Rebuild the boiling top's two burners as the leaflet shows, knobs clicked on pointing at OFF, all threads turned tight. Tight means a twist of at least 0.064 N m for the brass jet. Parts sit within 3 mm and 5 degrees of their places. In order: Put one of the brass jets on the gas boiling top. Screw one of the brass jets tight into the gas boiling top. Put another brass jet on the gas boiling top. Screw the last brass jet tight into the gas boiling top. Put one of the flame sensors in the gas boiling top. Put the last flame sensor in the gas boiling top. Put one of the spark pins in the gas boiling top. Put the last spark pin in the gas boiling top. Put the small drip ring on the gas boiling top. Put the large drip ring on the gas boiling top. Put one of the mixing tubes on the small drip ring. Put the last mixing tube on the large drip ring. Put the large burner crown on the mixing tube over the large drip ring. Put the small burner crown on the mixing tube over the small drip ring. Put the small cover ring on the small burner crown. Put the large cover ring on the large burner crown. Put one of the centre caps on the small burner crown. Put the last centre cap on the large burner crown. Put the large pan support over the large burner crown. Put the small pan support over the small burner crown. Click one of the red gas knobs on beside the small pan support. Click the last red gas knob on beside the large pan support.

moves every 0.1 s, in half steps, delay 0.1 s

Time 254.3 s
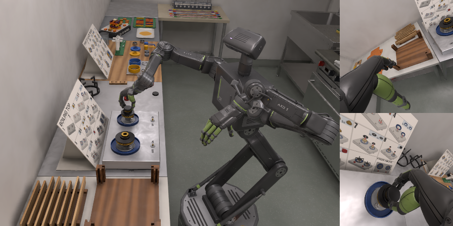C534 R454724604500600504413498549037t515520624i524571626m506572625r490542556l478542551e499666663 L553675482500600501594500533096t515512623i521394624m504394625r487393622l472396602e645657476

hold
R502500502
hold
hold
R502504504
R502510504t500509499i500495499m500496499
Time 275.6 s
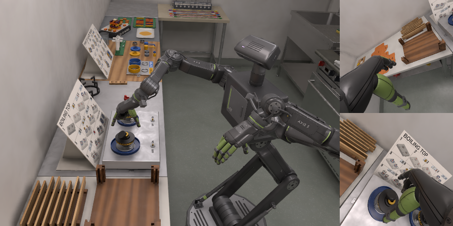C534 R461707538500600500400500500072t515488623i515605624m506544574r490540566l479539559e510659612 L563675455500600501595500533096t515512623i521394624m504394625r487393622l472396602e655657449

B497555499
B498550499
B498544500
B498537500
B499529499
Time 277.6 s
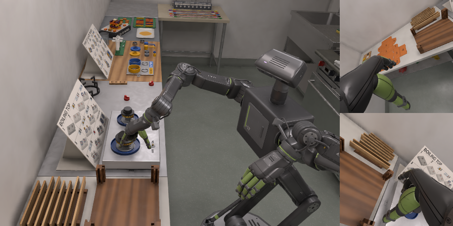C534 R474707503500600499400500500072t515488623i515605624m506544574r490540566l479539559e524659577 L576675420500600501595500532096t515512623i521394624m504394625r487393622l472396602e668657414

hold
hold
hold
hold
L502498502
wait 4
R496500515500506500500t500517502i500483502
R491504527500516500500
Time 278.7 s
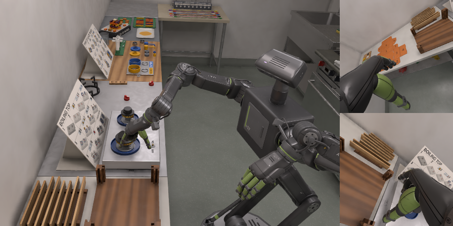C534 R474707503500600499400500501071t515488623i515604624m506544574r490540566l479539559e524659577 L576675420500600501595500532096t515512623i521394624m504394625r487393622l472396602e668657414

R486506536500524500500t500514500i500486500
R486506538500530500500t500509500i500490500
R486506538500534500500t500505500i500496500
R486508538500536500500t500502500i500499500
R484508538500536502500t500505500i500496500m500500499r500500499l500500499
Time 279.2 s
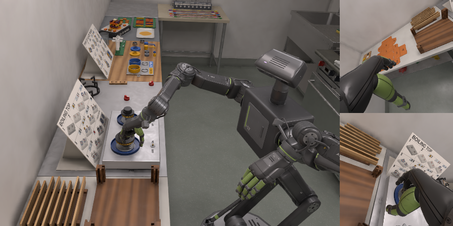C534 R470709512500600499404501526040t515509625i515583626m506544574r490540566l479539559e524659578 L576675420500600501595500532096t515512623i521394624m504394625r487393622l472396602e668657414

R483506542500534502500t500503500i500497500m501500500r499500500l500500501
R480506551500534500500t500499500i500499500l500500501
R478508555500536500500t500504500i500495500m500500499l500500499
R476510559502536500500t500499500i500499500m499500500l500500499
R475512563502536500500t500504500i500496500
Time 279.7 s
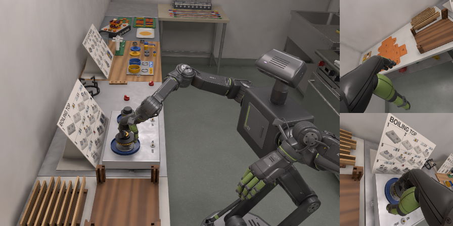C534 R465712525500600499417500556034t515512625i515579626m506544574r490540566l479539559e523661579 L576675420500600501595500532096t515512623i521394624m504394625r487393622l472396602e668657414

R472516570500536500500t500499500i500503500m500500501l500500501
R472518572500536500500
R471520568500534500500t500499500
R475522561500530500500
R481520548500524500500
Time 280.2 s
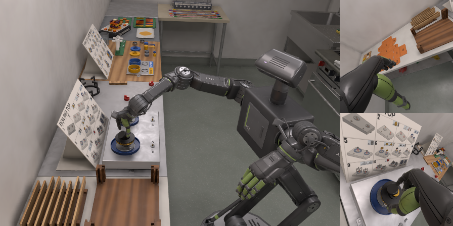C534 R457717542500600500440501580035t515512625i515581626m506544575r490540566l478539560e522665581 L576675420500600501595500532096t515512623i521394624m504394625r487393622l472396602e668657414

R487514532500516500500
R494508517
R499502506500502502500
hold
hold
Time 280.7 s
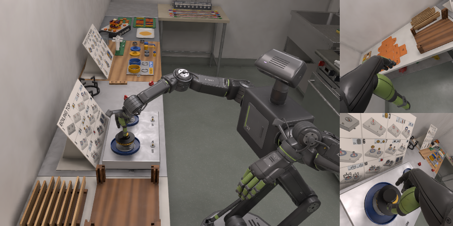C534 R454721548500600500449500586035t515512625i515581626m506544575r490540566l478539560e522668581 L576675420500600501595500532096t515512623i521394624m504394625r487393622l472396602e668657414

R502510502500500500500
R502524502
R502528502
R502520504t500505500i500495500
R502512504
